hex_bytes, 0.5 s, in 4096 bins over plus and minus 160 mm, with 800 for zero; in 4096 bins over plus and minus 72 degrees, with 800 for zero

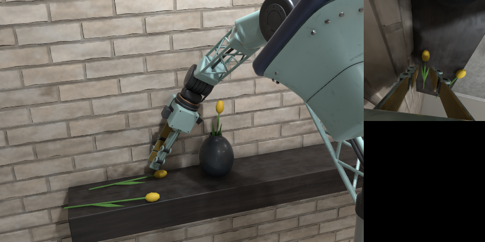R -131 633 1297, -51 86 3, 19 14 -97, 40. Camera 1839, -2 35 94, 100 5 0

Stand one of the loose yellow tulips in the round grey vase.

7F27F185E7FE81A784C62
